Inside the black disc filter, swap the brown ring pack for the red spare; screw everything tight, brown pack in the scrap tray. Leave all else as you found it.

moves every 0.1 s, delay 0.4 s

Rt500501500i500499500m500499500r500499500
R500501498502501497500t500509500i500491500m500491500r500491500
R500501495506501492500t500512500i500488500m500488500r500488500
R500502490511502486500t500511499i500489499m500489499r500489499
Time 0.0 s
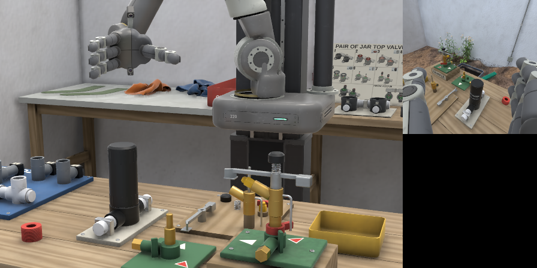C512 R461530604518511402402500482152t500408676i530590678m500590678r470590678e508443671

R499503485515504480500t500508499i500490499m500490499r500490499
R499504482517507478500t500507500i500489500m500489500r500489500
R499504482518508477500t500507500i500488500m500488500r500488500
R499503482518510477500t500507500i500488500m500488500r500488500
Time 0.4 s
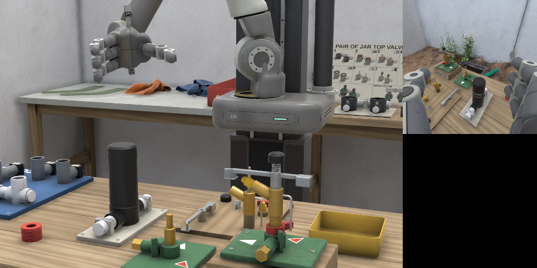C512 R461530603518516403402510483140t500417677i530580679m500580679r470580679e509442670

R499504482518511478500t500507500i500488500m500488500r500488500
R499503482518512479500t500508499i500488500m500488500r500488500
R499504483518513479500t500508499i500495500m500495500r500495500
R499504483517514480500t500509499i500495500m500495500r500495500
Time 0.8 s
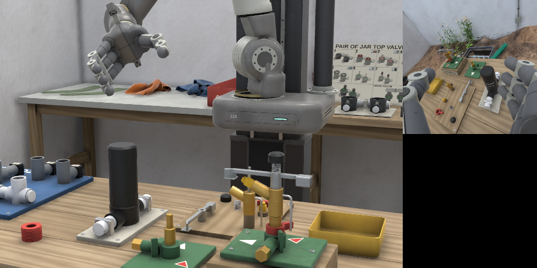C512 R461533595517534408411545500118t500425676i530567678m500567678r470567678e518440668

R500504482517515481500t500510500
R499503483516516482500t500503500i500499500m500499500r500499500
R499504483516517484500t500505501i500495500m500495500r500495500
R499504483516518484500t500504500i500499500m500499500r500499500
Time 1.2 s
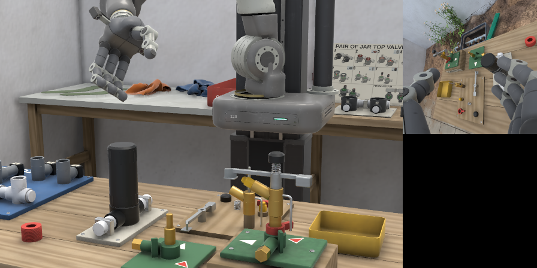C512 R460535587516553417432567530099t500434676i530556678m500556678r470556678e525439668

R500504483515518485500t500505500
R500504483515519486500t500506500i500498500m500498500r500498500
R499504483515520487500t500502500i500501500m500501500r500501500
R499504484514520488500t500501500
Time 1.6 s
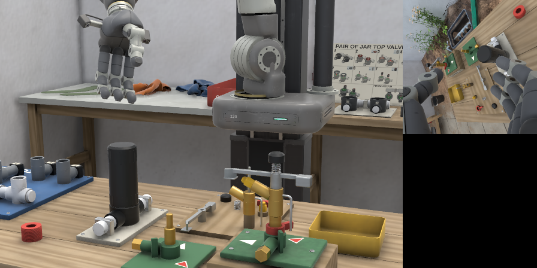C512 R460537581514567427457570557091t500439676i530554678m500554678r470554678e527439667

R500504484514520489500
R499504483514521490500
R499505483514523491500
R499506484514524491500
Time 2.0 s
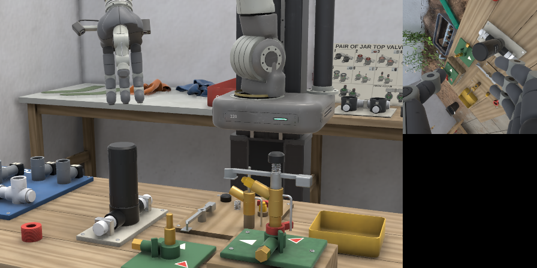C512 R459539573510581443496558581084t500444676i530552678m500552678r470552678e525439664

R500507485515525492500
R500509486515526493500
R500511488515526495500
R500512490514527496500
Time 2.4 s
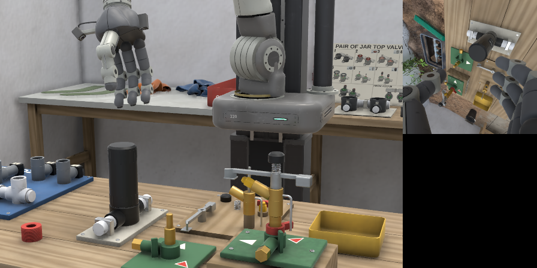C512 R459541567508590456527540587085t500444676i530553678m500553678r470553678e521440658

R500511493512523498500
R500508496508515499500
R500505499505509500500e505504485
R500505500503507500500e513503482
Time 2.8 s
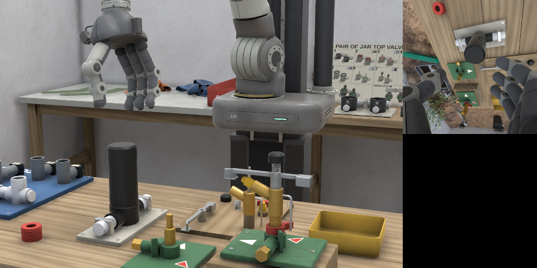C512 R459545561505597476562516577085t500444676i530553678m500553678r470553678e516443648

R501504498503506500500e516504481
R500503498503506500500e515505480
R500503499503506500500e515505480
R500504499503506500500e515506480
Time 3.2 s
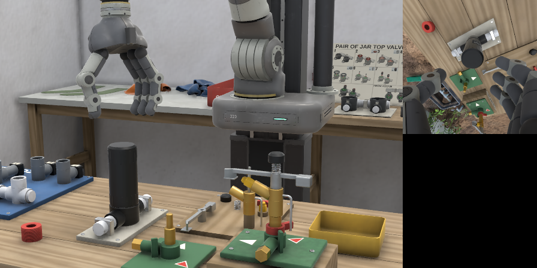C512 R459549560502599489581505559085t500444676i530553678m500553678r470553678e515446640

R500505499504507500500e515508479
R500506499505509500500e520512473
R500507499505511501500e523516469
R501504499504507501500e516511479
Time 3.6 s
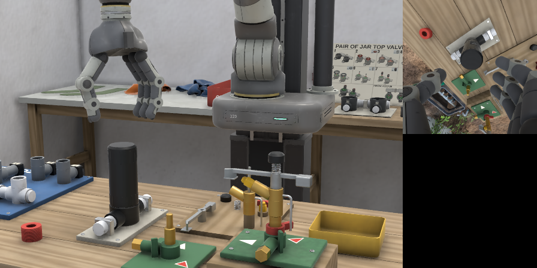C512 R459551559501600493586502551085t500444676i530553678m500553678r470553678e522448632

Re506504492
hold
hold
R500508501t500504500i500496500m500496500r500496500e503503495
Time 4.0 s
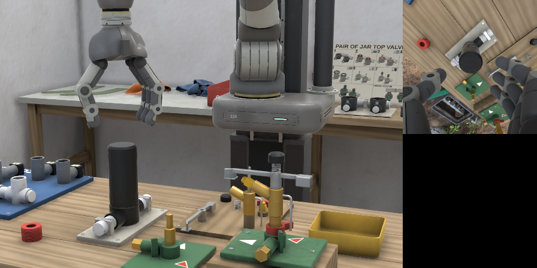C512 R459554559500600499592500538085t500444676i530553678m500553678r470553678e530453620

R500516502t500505500i500495500m500495500r500495500e507507489
R500523502i500495500m500495500r500495500e511512483
R500528502t500505500i500495500m500495500r500495500e512516479
R501530501t500505500i500495500m500495500r500495500e513519477
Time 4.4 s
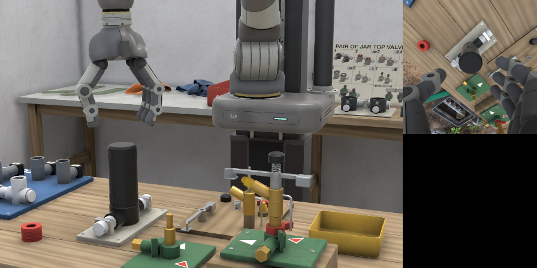C512 R459554559500600500593500538085t500444676i530553678m500553678r470553678e532454618

R500529501t500505500i500495500m500495500r500495500e513521476
R500524500t500505500i500495500m500495500r500495500e511519479
R500518500t500505500i500495500m500495500r500495500e509515484
R500509501t500505500i500495500m500495500r500495500e505509492
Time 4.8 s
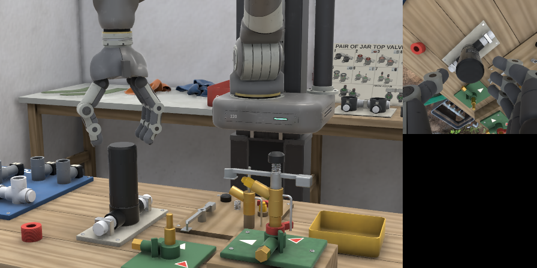C512 R459565560500600500593499538075t500449676i530547678m500547678r470547678e536459611

Rt500505500i500495500m500495500r500495500
Rt500505500i500495500m500495500r500495500
Rt500505500i500495500m500495500r500495500
Rt500505500i500495500m500500499r500495500
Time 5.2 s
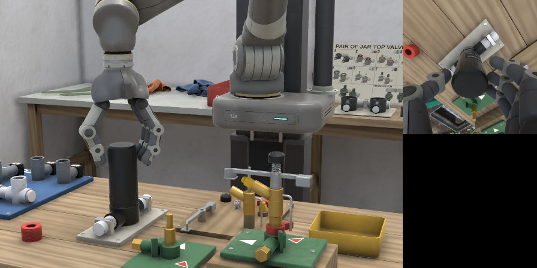C512 R459574560500600501592500538064t500455676i530542678m500542678r470542678e540468602

R500500499500501500500t500500499i500495500m500501500r500495500
R500500499500502500500i500495500r500495500
R500500500500502500500t500499500i500495500r500495500
Ri500495500r500495500
